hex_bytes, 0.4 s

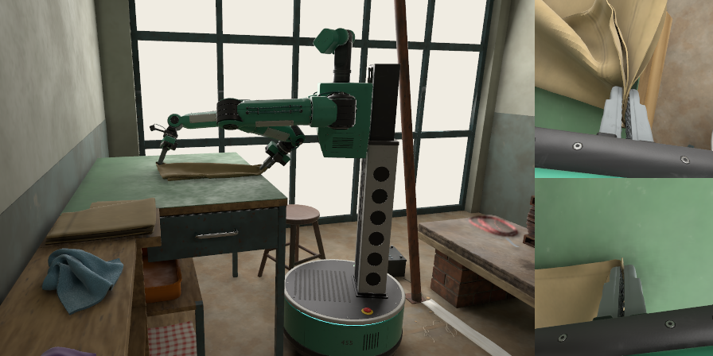R -507 391 1835, -29 86 -42, -40 29 87, 3. L -14 392 1724, -65 74 18, 76 62 21, 6. Base. Camera 1225, 0 25 97, 100 -1 0

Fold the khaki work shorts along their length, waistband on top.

8027EA7E47E97F07F8FAF80080B807800800800C8C800800800
